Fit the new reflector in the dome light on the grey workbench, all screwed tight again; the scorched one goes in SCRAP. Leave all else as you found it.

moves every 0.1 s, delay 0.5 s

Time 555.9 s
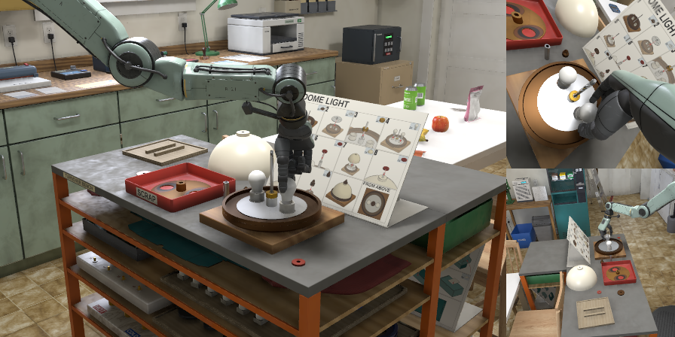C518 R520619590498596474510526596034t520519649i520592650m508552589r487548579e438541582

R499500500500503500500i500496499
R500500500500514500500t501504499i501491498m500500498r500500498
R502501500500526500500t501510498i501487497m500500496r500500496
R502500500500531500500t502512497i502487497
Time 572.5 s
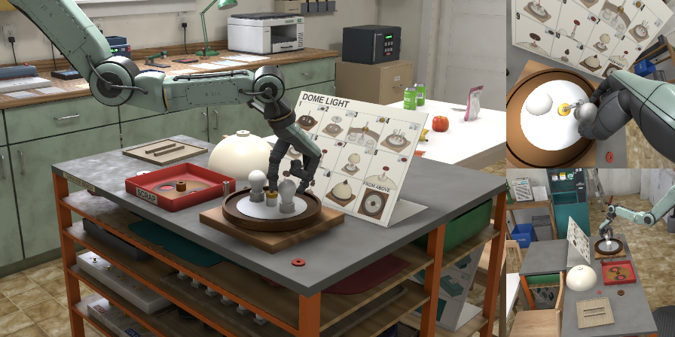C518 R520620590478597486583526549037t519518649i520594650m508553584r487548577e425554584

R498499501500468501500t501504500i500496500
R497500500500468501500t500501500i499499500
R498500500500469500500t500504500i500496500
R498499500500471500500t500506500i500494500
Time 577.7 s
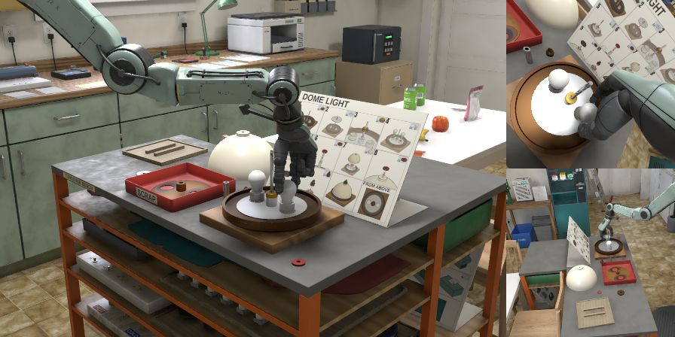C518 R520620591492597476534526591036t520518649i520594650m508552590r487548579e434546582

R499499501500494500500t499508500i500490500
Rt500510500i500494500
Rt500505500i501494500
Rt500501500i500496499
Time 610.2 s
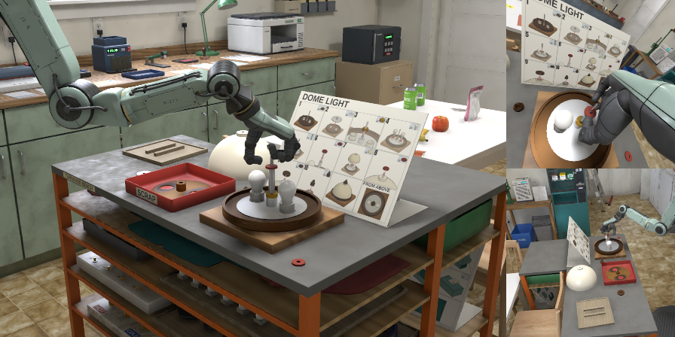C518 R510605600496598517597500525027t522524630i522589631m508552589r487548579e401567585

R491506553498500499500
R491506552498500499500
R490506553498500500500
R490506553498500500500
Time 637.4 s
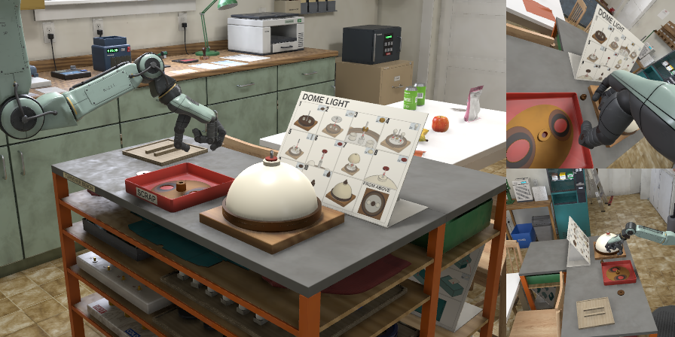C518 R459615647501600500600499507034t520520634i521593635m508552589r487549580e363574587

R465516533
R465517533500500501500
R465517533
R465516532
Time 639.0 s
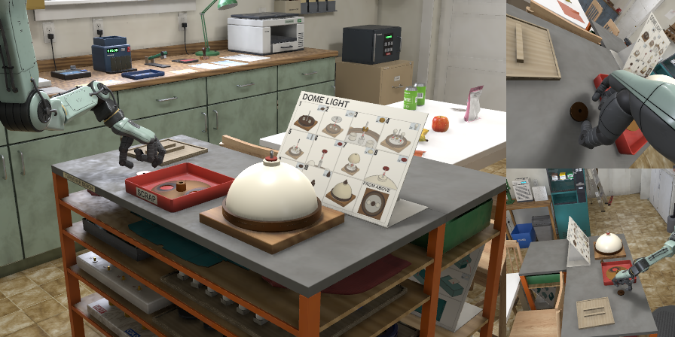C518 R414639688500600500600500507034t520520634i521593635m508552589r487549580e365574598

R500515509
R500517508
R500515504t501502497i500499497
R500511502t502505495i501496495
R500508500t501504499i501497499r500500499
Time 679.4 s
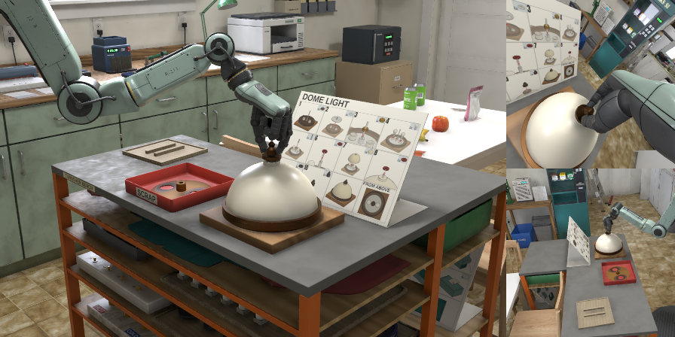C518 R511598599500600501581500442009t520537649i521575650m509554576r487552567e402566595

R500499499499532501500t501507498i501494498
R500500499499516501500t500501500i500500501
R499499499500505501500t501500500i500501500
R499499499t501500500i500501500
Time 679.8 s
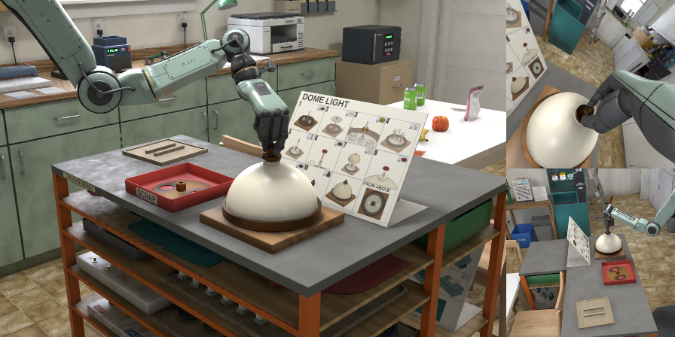C518 R511598599501600501541500409009t519536649i521575650m509554576r487552567e413560602

Rt501500499i500501499
Rt500500499
Rt500496500i499505500m500500501r500500501
R500500501t500492500i499508500m500501504r500498505
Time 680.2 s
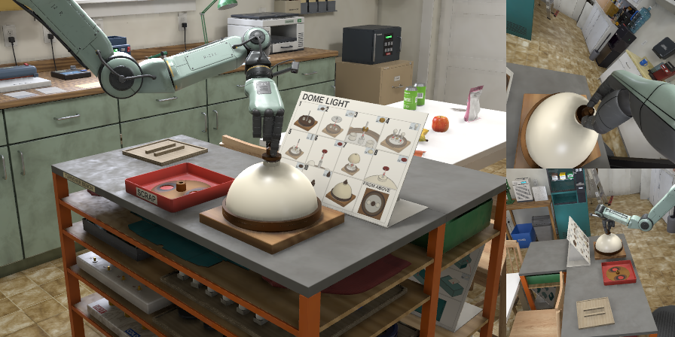C518 R511598599500600500511500401012t519535649i521576651m509554576r487552567e421554605

Rm500499507r500499506
Rt500496500m499500507r500499506
R500500500m499500507r500499506
R500500500500491500500t500501500m500499506r500498505
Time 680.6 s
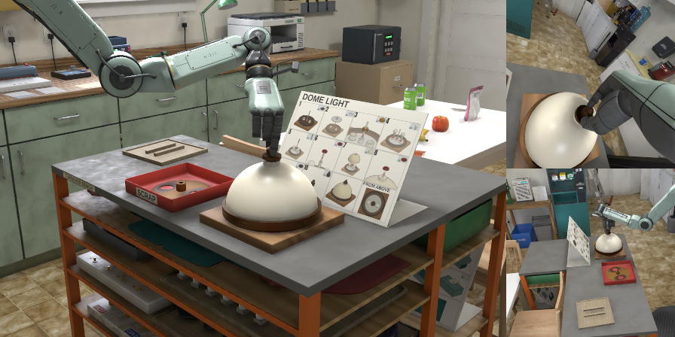C518 R511598599500600500511500401014t519533649i521578650m509554576r487552568e422554605

R500500500500474500500r500498505
R499500500500463500500t500499500i500501500m500499503
R499500499500460500500
R500500499501461499500
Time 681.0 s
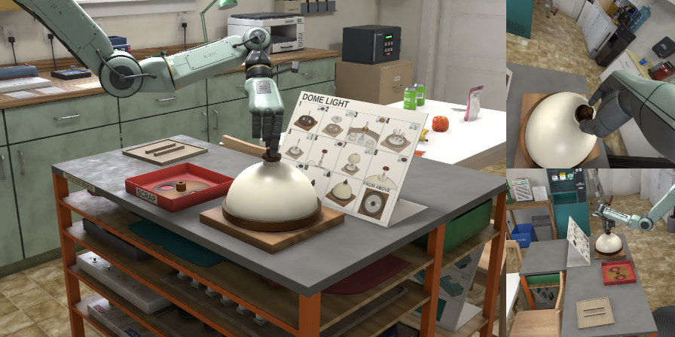C518 R511598599500600500513500401024t519526649i520585650m508554585r487550576e422554605

R501500499501462499500
R501501500500463499500
R500501500500465499500
R499500500501466500500
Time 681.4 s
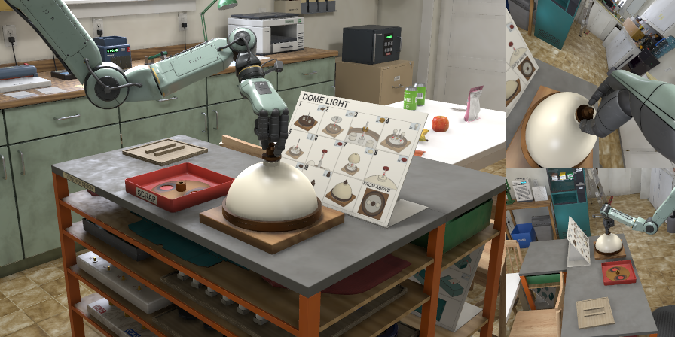C518 R511598599499600500563500422024t519526649i520586650m508552589r487548580e410562600

R500499500501466500500
R500500500501466499500
R500500500501466499500
R500500500501467500500
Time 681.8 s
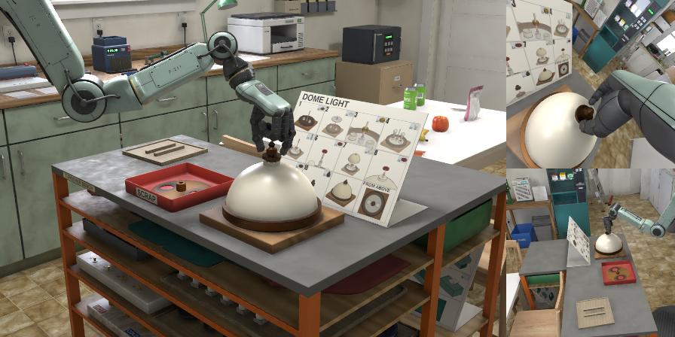C518 R511598599500600499595500468025t519526649i520587650m508552589r487548580e401567594

R501500501501467500500
R500500501501466501500
R500499500501464501500
R500500500501464500500
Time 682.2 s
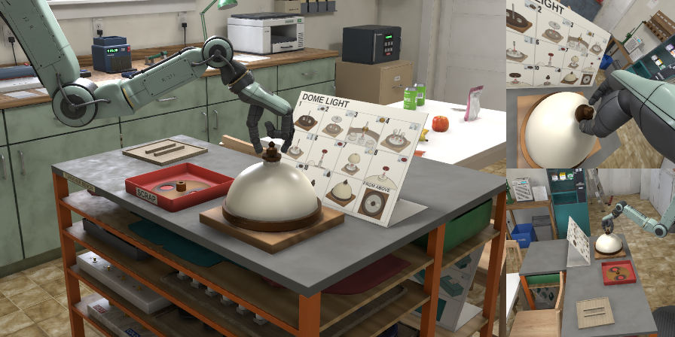C518 R511598599500600499599500513025t519526649i520587650m508552589r487548580e400567588

R500500500501463500500
R500500500501461501500
R500499500501460501500t500502500i499499500
R500499500501460501500t500504500
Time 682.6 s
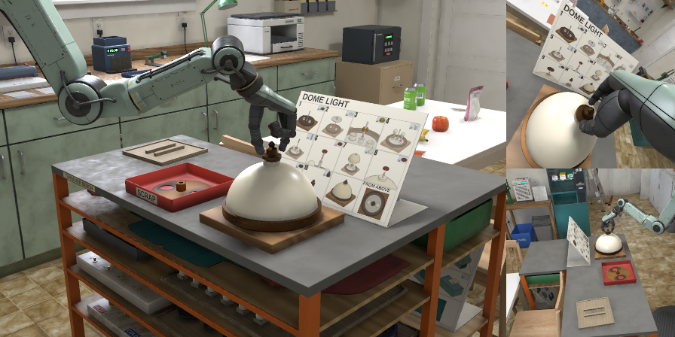C518 R511598599500600499579501562025t519526649i520587650m508552589r487548580e408564584

R500499501500461501500t500501500i499501500
R500499501500463501500t500503500i500498500
R500498501500465501500t500506500i501494500
R499498500500467501500t500509500i501490500
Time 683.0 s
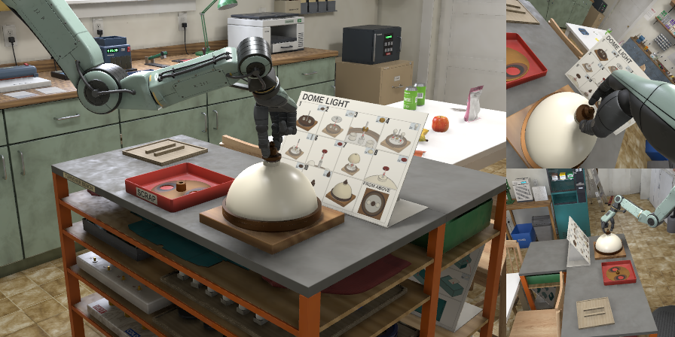C518 R511598599501600500523500597024t519526649i520586650m508552589r487548580e422555580

R499499501500475501500t500511500i501489500
R500499501500489500500t500504500i501490500
R500499500500498500500t500499499i501496500
Rt499504498
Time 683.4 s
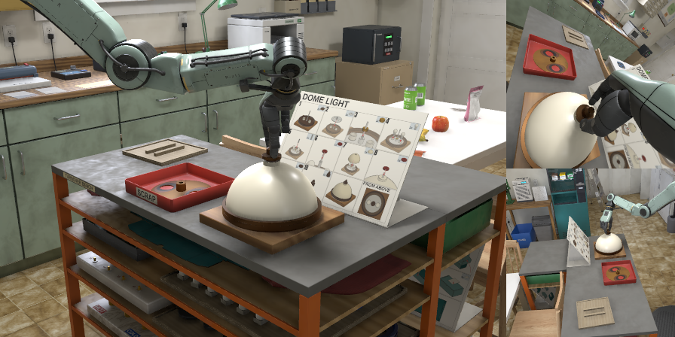C518 R511598599500600500474500596020t520530649i520585650m508552589r487548580e438541580

R500500501500508500500t500510497i501493497m500500498r500500497
R501500501500522500500t501516496i501489496m500500496r500500496
R500500499500531500500
R499500499500534500500m500500496r500500496
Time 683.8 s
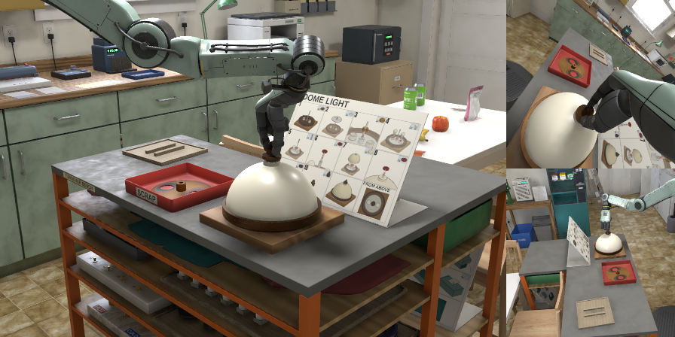C518 R511598599500600500452500588011t520534649i521576651m508552589r487548580e445533581

R500500500500536500500m500500496
R500500500500538500500t503513497m500500496r500500497
R500500500500539499500m500500496r500501497
R500500500500540499500
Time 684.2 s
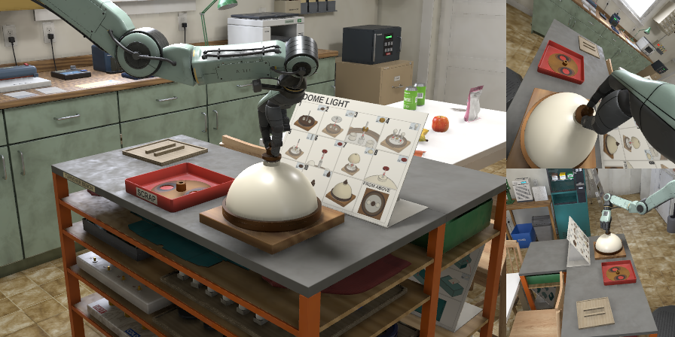C518 R511598599500600500486500599009t519536648i521575650m508552586r487548576e437542579

R500500500500539500500m500500496r500501497
R500500500500537500500
R500500500500536499500m500501497r500501497
R500500500499535499500
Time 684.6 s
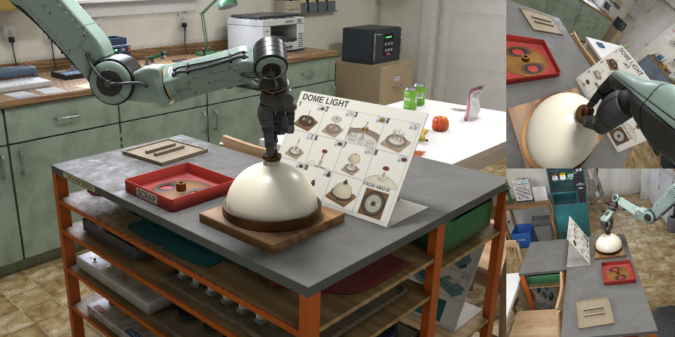C518 R511598599500600500537500593009t519536648i521575650m508553581r487549572e421556580

R500500500499534500500
R500500500500533500500t503513497m500501499r500501499
R500500500500533500500
R500500500499533500500
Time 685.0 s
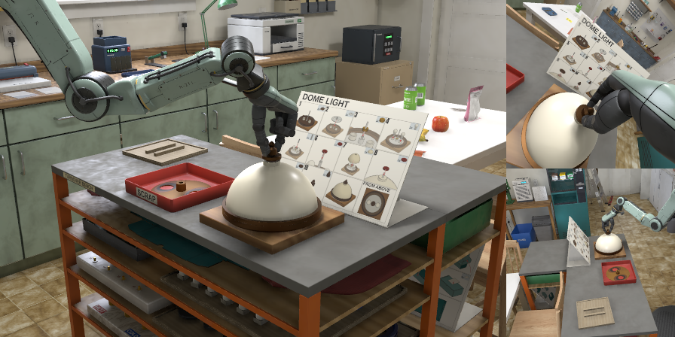C518 R511598599500600501586500551009t519536649i521576650m508553577r487550569e407564584

R500500500499533500500
R500500500499533500500
R500500500499534500500
R500500500499535500500
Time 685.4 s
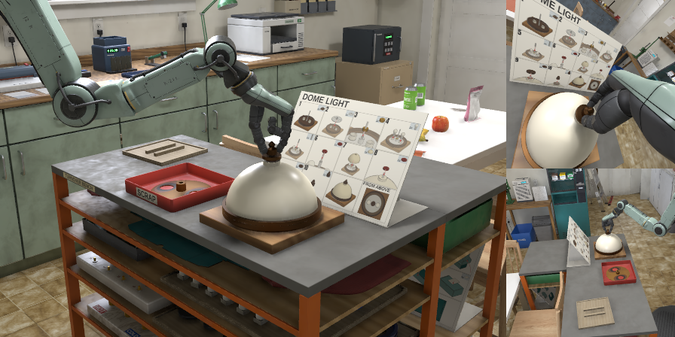C518 R511598599500600501600500501010t520536649i521576650m508554576r487551567e400567589

R500500500500536501500
R500501500500537501500
R500501500499538501500
R500500500499540501500
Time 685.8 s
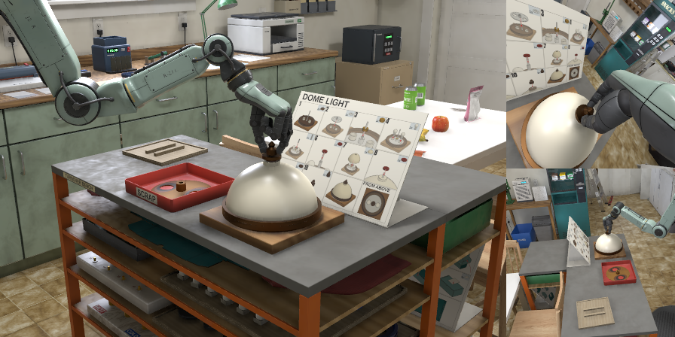C518 R511598599500600500587500451010t520536649i521576650m508554576r487551567e401567594

R500500499500541501500t502512497
R500500499500530501500t501505499i501496499
R500500499500513501500t501500500i500501500
R499500499500503501500t501500500
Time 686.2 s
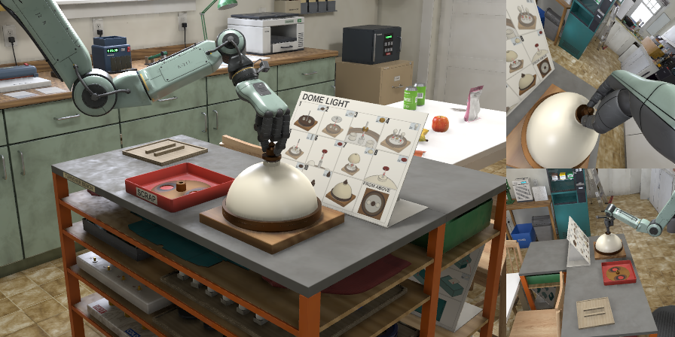C518 R511598599501600501553500415010t520536649i521576650m508554576r487551567e410562600

Rt501500500i500501500
R500501500500500501500t501500500i500501500
Rt500499500i499502500
Rt500494499i499506500m500499502r500499502
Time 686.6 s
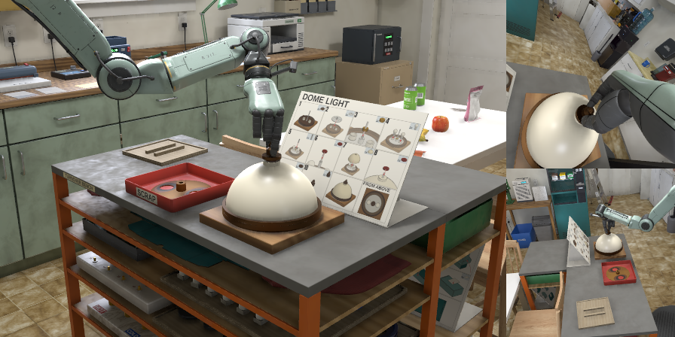C518 R511598599501600500512500401011t519535649i521576650m508554576r487551567e421555605

Rt500491499i499507500m500501505r500498506
Rt500493499m500500506
Rt500497500m500500507r500499507
R500499500500495500500r500499506
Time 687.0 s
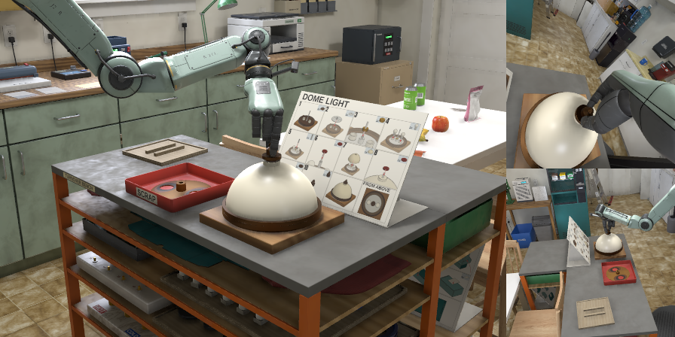C518 R511598599500600500511500401013t520534649i521578650m508554576r487551567e421554605

R500499501500479500500t500501500r500499506
R499500501500465500500t500499500i500502500m500500503
R499500499500461500500
R499500499500461500500m500500503
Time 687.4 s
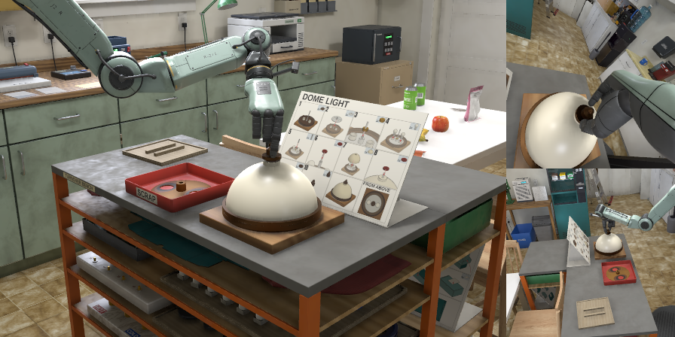C518 R511598599500600500511500401024t519526648i520585650m508554582r487549574e421554605

R500500500501462500500
R501500500501463499500m500500502
R501500500500464499500m500499502
R500500500500465499500
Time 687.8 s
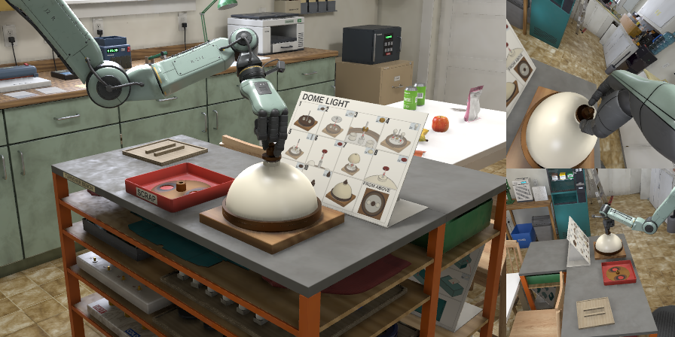C518 R511598599499600500553500415025t519526648i520586650m508554586r487548580e411562601

R499500500501466499500
R499500500501466500500
R500500500501466500500
R501500500501467500500
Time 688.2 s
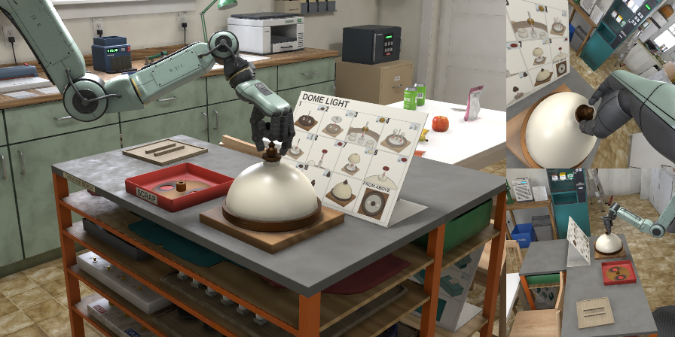C518 R511598599499600499591500458026t519525648i520587650m508553588r487548580e401567594

R501500500501467500500
R500500501501466500500
R500499500501465500500
R500500500501464501500
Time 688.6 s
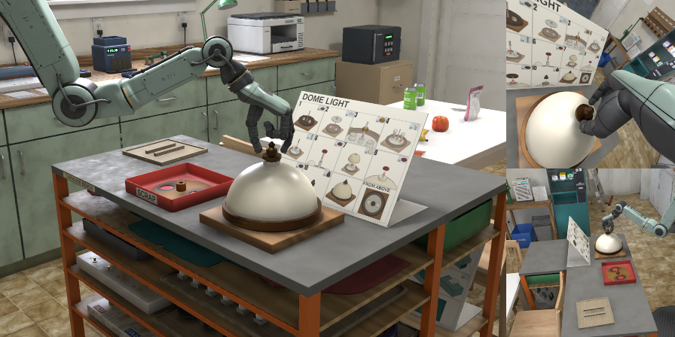C518 R511598599500600499599500516025t519525648i520587650m508553589r487548580e400567589

R500500500501463501500
R500500500501461501500
R500499501501460501500t500501500
R500499501501460501500
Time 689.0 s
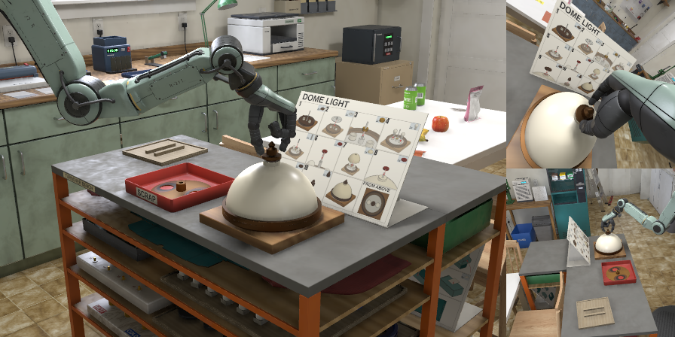C518 R511598599500600499577500563025t519525648i520587650m508553589r487548580e407564584

R500499500501461501500t500505499i500495499m500500499r500500499
R500499500501462501500t500502500i500498500m499500500r500500501
R499499501500464501500t500504500i500496500r500500501
R499499501500467500500t500506501i500494501m500500501r500500501
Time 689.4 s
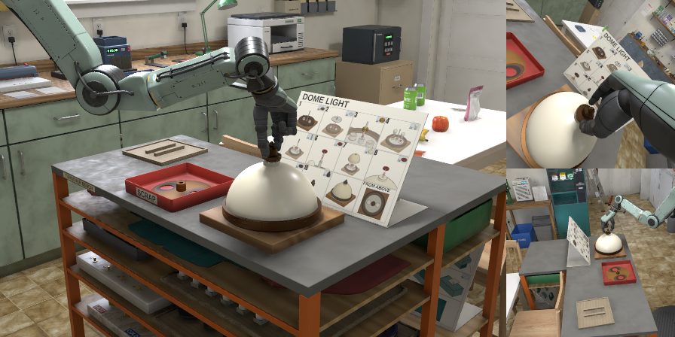C518 R511598599500600499528501596025t519526648i520587650m508553589r487548580e421556580

R500498501500472500500t500510501i501490501
R500498501500485501500t500510500i501489500
Rt500503499i500496499m500500499r500500499
Rt501506498i501496498m500500497r500500497
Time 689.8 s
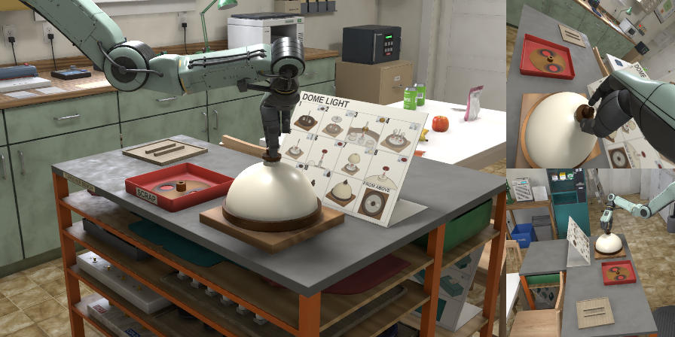C518 R511598599500600500471500596020t520529648i520584650m508552589r487548580e437542580

R499500501499504500500t501511496i501492496m500499496r500500496
R499500501499517500500i501491497m500500496
R500499500500529500500t501513497i501490498m500500496r500500496
R499499500501534499500m500500496
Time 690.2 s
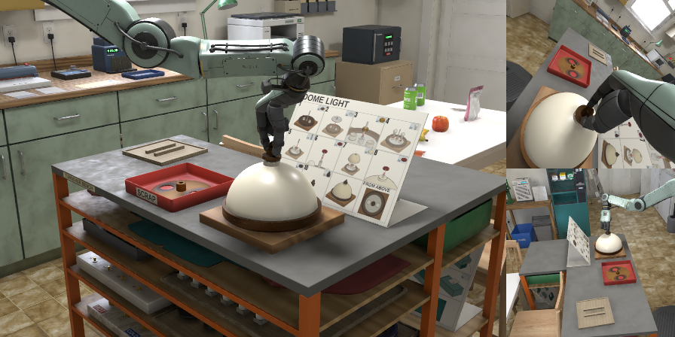C518 R511598599500600501453499588010t519535649i521576650m508552590r487548580e445533581

R499500500500536499500m500500496r500500497
R500500500500538500500t502513497m500500496r500501497
R500500500500539500500i502490497m500500496r500501497
R500500499500539499500
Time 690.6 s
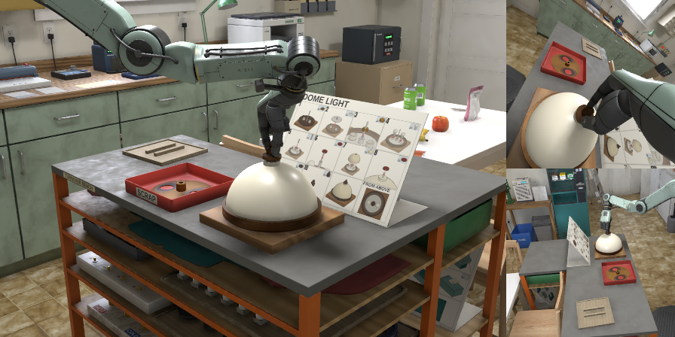C518 R511598599499600500482500598009t519535648i521575650m508553584r487548575e438541580

R500500499500539499500m500500497r500501497
R500500500500538500500
R500500500499537500500m500501498r500501497
R500500500499535499500
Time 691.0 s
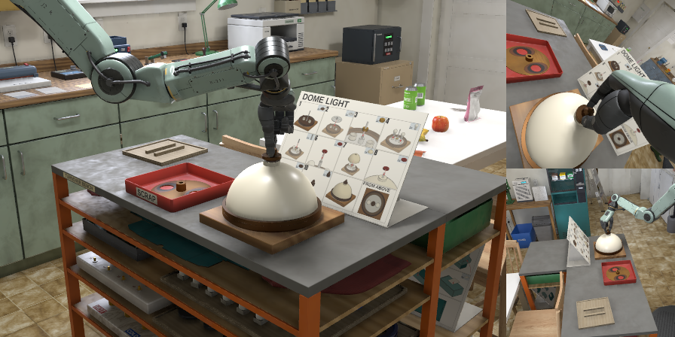C518 R511598599499600500533500594009t519536649i521575650m508553580r487549572e422555580

R500500500499534499500t503511497m500501499r500502499
R499500500499534500500
R499500500499533500500
R500500500499533500500
